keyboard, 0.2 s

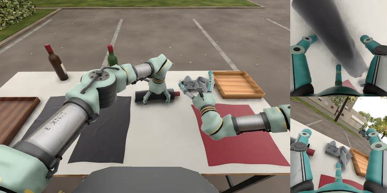R 256 438 511, -1 -1 100, 100 0 1, 142, tips 0 -82 147, 71 41 146, -71 41 147. L 57 543 536, -2 98 20, -10 -21 97, 121, tips 0 69 147, 59 -34 147, -59 -34 147. Base. Head 0 45. Camera 1397, 0 71 70, 100 0 0

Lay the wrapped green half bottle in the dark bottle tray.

L> f3 w1 x11 thumb 0 -8 0 index -5 2 0 middle 4 3 0
